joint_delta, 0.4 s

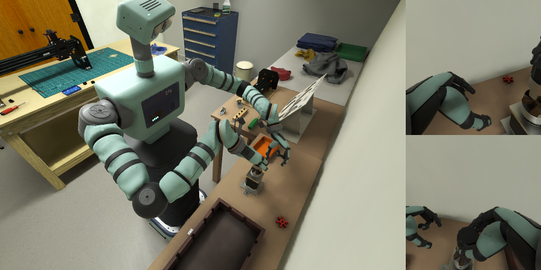R joints 74 28 -61 109 61 -98 146, 498 78 1026, 15 55 -82, 97 -25 0, 33, tips 13 16 105, 18 62 105, 4 62 105. L joints 38 55 -30 109 70 -64 82, 536 175 961, 5 -57 -82, -100 -9 0, 33, tips 13 -8 104, 13 -70 105, 5 -37 62. Torso joints 268. Base. Camera 609 -384 1577, -45 56 -69, 79 62 -1

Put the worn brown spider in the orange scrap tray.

R465598522549507550449485t503521494i499485496m500492498 L497497502537480497512499t500500500i500500500m500500500 B500500500
